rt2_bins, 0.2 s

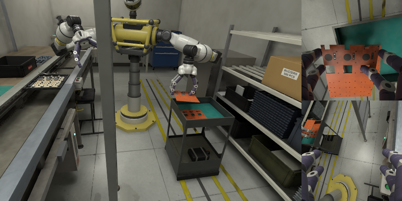R 659 -130 945, 25 56 -79, 61 -73 -32, 194, tips 29 -110 235, 29 109 235, -29 109 235, -29 -109 234. L 532 630 727, 9 1 -100, -28 96 -1, 172, tips 29 94 234, 29 -103 234, -29 -102 235, -29 41 237. Camera 1899 676 1287, -87 -21 -44, -26 96 5

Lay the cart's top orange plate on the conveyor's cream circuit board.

0 132 129 126 127 137 107 10 128 128 128 128 128 128 128 128 128 128 128 128 135 96 134 132 125 109 57 128 128 128 128 128 128 128 128 128 128 128 128
